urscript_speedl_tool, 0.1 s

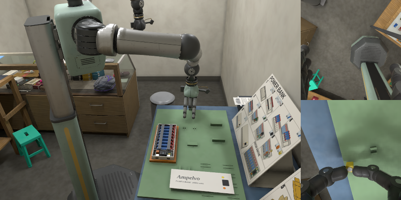R 176 707 1109, 0 100 1, -27 1 -96, 6, tips 0 -14 129, 23 95 135, 0 10 130, -23 94 136. L -90 433 1479, 0 100 0, 34 0 -94, 126, tips 0 76 145, 23 -74 147, 0 -74 147, -23 -74 147. Base. Camera 735, -3 50 87, 100 7 0

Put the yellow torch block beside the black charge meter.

speedl(in_tool([-0.019, 0.130, -0.089, -0.01, 0.00, -0.04]), a=5) # right
rq_move(255) # right
set_thumb([0.000, 0.000, 0.000]) # right
set_index([0.000, -0.011, 0.006]) # right
set_middle([0.000, 0.000, 0.000]) # right
set_ring([0.000, -0.018, 0.010]) # right
speedl(in_tool([0.001, -0.004, 0.002, 0.00, 0.00, 0.00]), a=5) # left
rq_move(0) # left
set_thumb([0.000, 0.000, 0.000]) # left
set_index([0.000, 0.000, 0.000]) # left
set_middle([0.000, 0.000, 0.000]) # left
set_ring([0.000, 0.000, 0.000]) # left
set_base([0.000, 0.000, 0.00])
